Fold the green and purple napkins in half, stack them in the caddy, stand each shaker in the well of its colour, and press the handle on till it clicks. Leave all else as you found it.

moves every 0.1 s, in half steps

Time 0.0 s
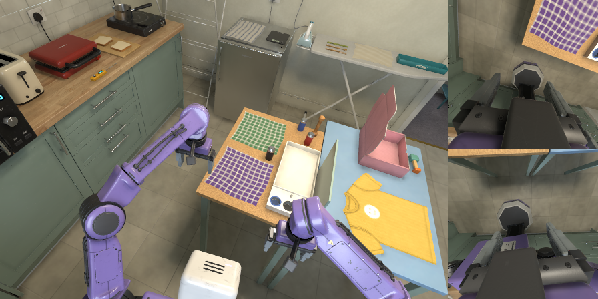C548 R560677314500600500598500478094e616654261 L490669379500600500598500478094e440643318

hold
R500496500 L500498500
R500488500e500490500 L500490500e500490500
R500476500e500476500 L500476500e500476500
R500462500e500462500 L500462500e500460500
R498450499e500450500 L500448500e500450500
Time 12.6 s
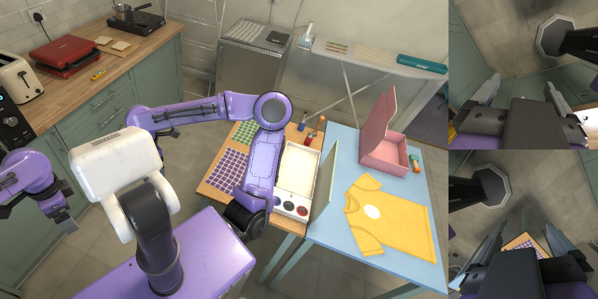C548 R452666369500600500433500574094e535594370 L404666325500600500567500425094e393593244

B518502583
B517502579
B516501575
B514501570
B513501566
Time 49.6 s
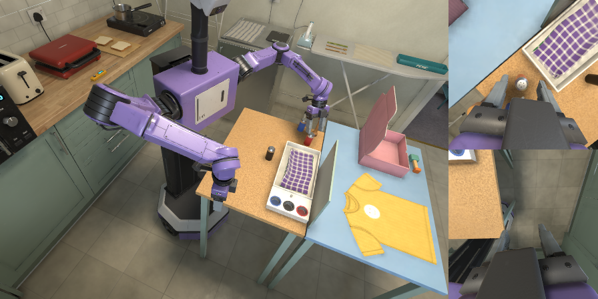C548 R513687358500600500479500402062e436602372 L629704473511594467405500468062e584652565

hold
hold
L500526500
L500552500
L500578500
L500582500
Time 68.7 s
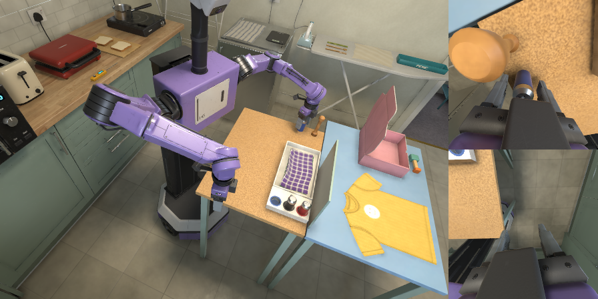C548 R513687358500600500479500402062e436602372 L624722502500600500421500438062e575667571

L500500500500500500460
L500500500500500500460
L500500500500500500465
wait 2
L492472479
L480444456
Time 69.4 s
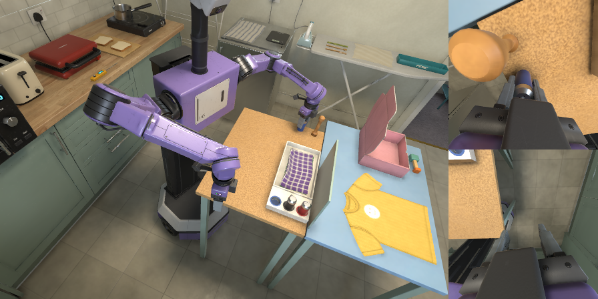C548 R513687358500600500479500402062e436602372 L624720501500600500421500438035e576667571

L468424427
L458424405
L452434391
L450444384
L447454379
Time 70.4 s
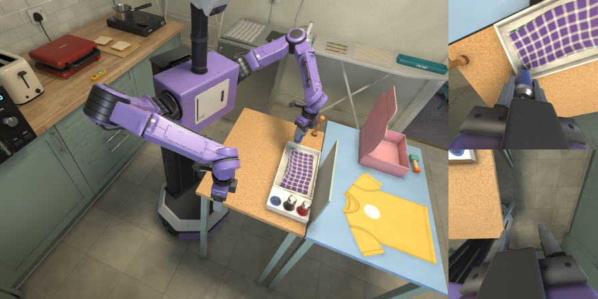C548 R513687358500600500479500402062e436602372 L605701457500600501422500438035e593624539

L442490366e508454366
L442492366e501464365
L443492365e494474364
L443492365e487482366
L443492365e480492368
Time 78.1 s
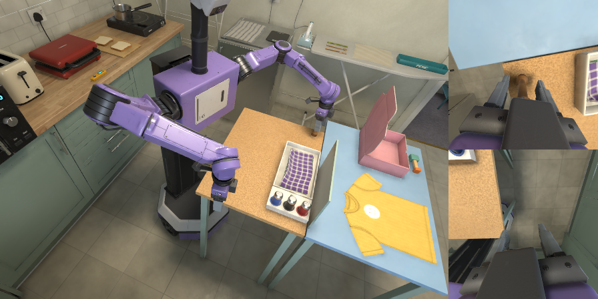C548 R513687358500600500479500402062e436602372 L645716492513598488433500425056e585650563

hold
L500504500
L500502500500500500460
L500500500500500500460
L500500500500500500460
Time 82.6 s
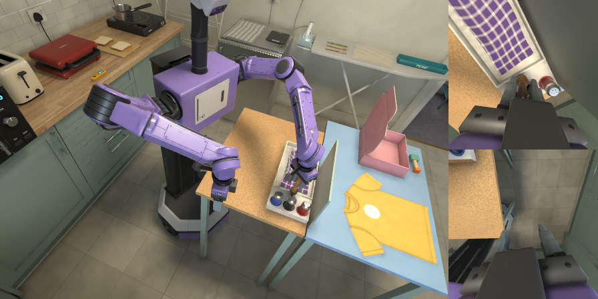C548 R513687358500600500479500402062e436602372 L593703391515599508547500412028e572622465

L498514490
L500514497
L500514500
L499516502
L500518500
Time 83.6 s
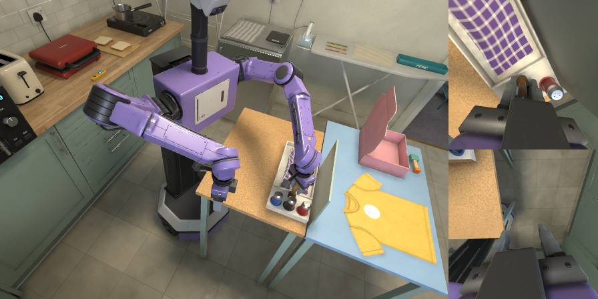C548 R513687358500600500479500402062e436602372 L593709390515599508547500412028e573626463

L500524500
L503526503
L502528504
hold
hold
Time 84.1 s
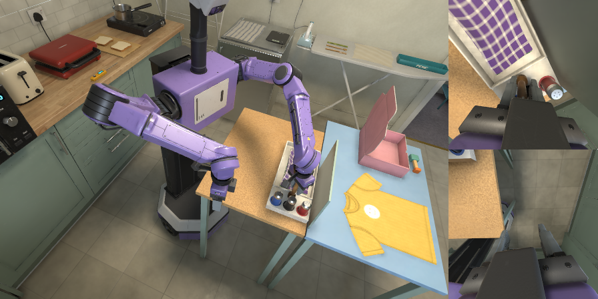C548 R512687358500600500479500402062e436602372 L593710389515599507547499412028e573627463

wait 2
L502518504
L502510501
L502502501
L502496501
L502494501
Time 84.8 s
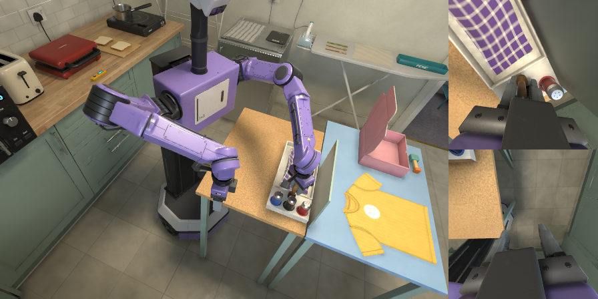C548 R513687358500600500479500402062e436603372 L593710389515599507547499412028e572626463

hold
hold
hold
L502496501
L502498501500500500522
hold
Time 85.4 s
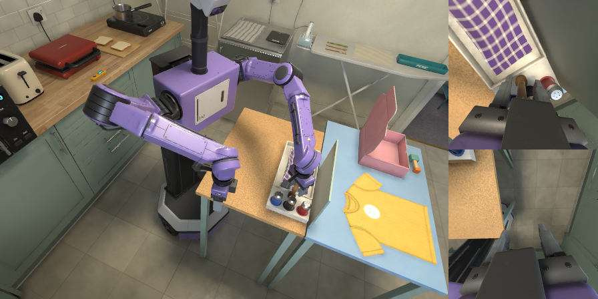C548 R513687358500600500479500402062e436602372 L593710389516599507547499412050e572626463

L500502500
hold
L498494499
L500454500
L499408502e495460517
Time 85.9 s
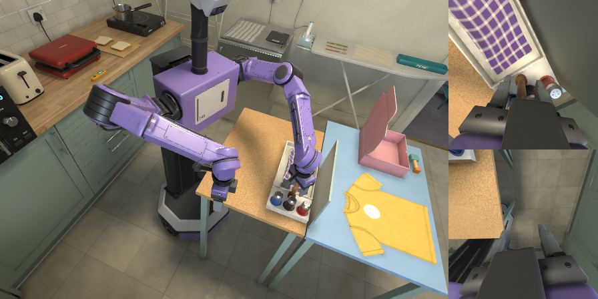C548 R513687358500600500479500402062e436602372 L593707389515599508547500412050e572626463

L493374505e493446523
L484366510500500500512e489440528
L466380515e482436530
L448398523e478434531
L423424533e475432537
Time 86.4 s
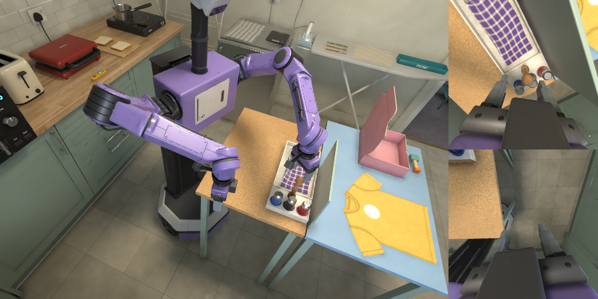C548 R513687358500600500479500402062e436602372 L588683391516599507547499412062e569614468

L401444543e472430542
L380462552e466430545
L377474555e463436542
L405486542e469456529
L445494526e482478514
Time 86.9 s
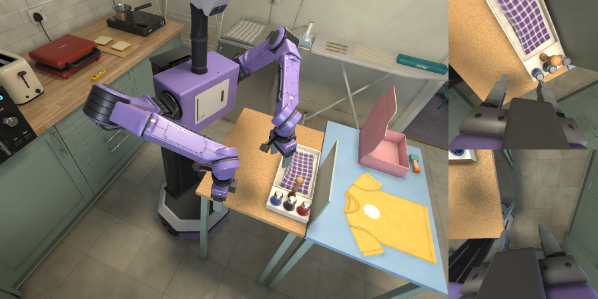C548 R513687358500600500479500402062e436602372 L567676400516598507547499412062e563600477

L478500510502498501500
hold
hold
L500500500
hold
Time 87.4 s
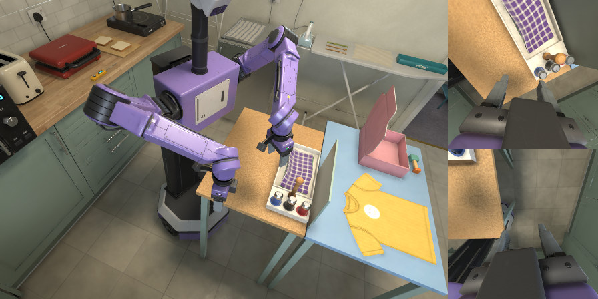C548 R513687358500600500479500402062e436602372 L565676401515599508548499412062e562599478

hold
hold
hold
hold
hold
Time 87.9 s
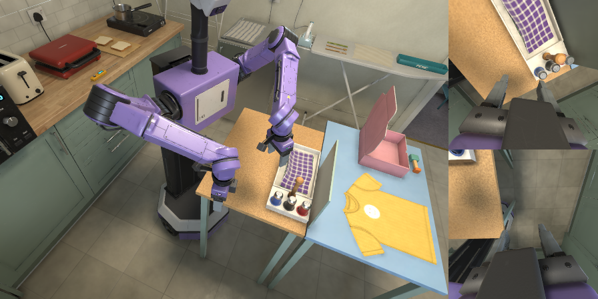C548 R513687358500600500479500402062e436602372 L565676401515599508548500412062e562600477

hold
hold
hold
hold
hold
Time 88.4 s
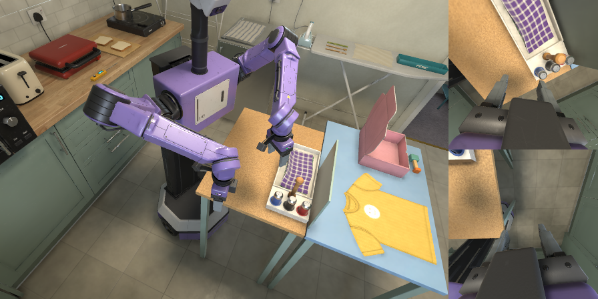C548 R513687358500600500479500402062e436602372 L565676401515599508548500412062e562600477

done
